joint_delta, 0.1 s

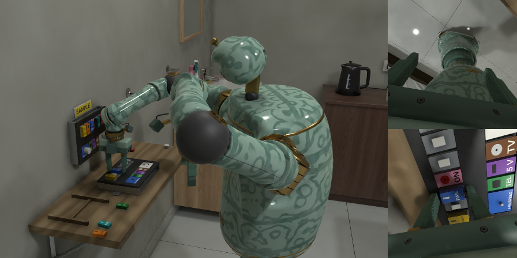R joints 110 62 -113 103 118 -89 -1, 483 -345 905, 0 1 -100, -92 40 1, 47. L joints 134 38 -87 136 -87 106 -115, 279 122 1113, 0 0 -100, 0 -100 0, 110. Torso joints 288. Base. Camera 409 1041 1567, -14 -93 -35, -99 15 2

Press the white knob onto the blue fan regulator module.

R527507492507520483503500 L500500501500500500500500 B500500500
